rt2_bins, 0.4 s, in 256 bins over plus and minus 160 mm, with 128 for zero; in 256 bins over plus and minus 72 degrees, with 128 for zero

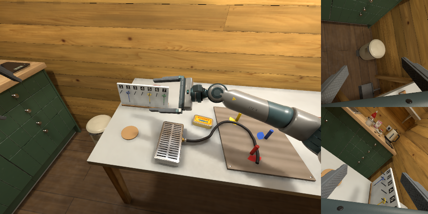R 625 107 215, 14 97 -22, 83 1 55, 128. L 438 586 290, 54 30 -79, 83 -2 56, 128. Base. Camera 138 13 573, 75 10 -66, 14 -99 0

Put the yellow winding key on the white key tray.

0 132 143 112 144 147 109 0 153 109 107 143 121 95 0 128 128 128
